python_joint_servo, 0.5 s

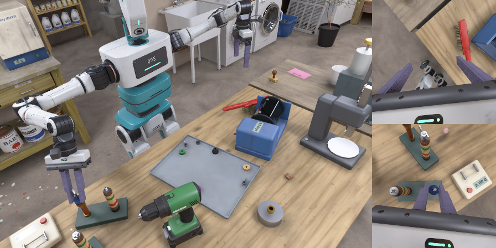R joints 95 93 -84 102 -108 86 52, 423 -601 131, 30 -30 -91, -70 -71 0, 27. L joints 122 72 -94 102 106 -113 89, 387 398 230, 0 0 -100, 83 -56 0, 128. Torso joints 382. Base. Camera 1075 -649 832, -58 51 -64, 71 70 -9
right.servo_j([1.661, 1.630, -1.469, 1.787, -1.884, 1.494, 0.916])
right.gripper.move(0.027)
left.servo_j([2.124, 1.262, -1.640, 1.783, 1.846, -1.978, 1.552])
left.gripper.move(0.128)
torso.move(0.382)
base.move(0.000, 0.000, 0.000)

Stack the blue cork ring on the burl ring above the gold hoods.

right.servo_j([1.656, 1.630, -1.471, 1.785, -1.881, 1.487, 0.916])
right.gripper.move(0.041)
